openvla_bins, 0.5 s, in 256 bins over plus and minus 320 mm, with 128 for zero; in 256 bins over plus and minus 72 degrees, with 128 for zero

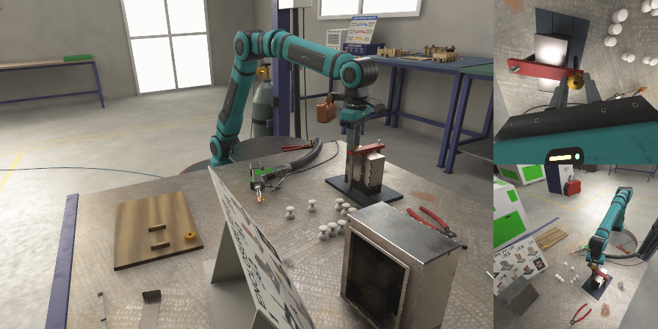R 341 -63 1056, 5 92 40, -68 32 -66, 29. Camera 562, -5 -91 -40

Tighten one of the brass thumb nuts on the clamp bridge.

128 128 128 124 52 95 102
